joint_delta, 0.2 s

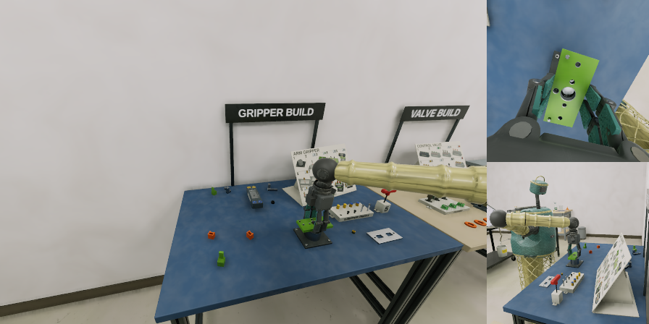R joints 128 59 54 116 -74 -80 -50, 646 -308 81, 0 0 -100, -98 -17 0, 56. Torso joints 524. Base. Camera 143 -4 559, 92 -3 -39, -3 -100 0

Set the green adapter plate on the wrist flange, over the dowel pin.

R495500496503494507502490 B500500500
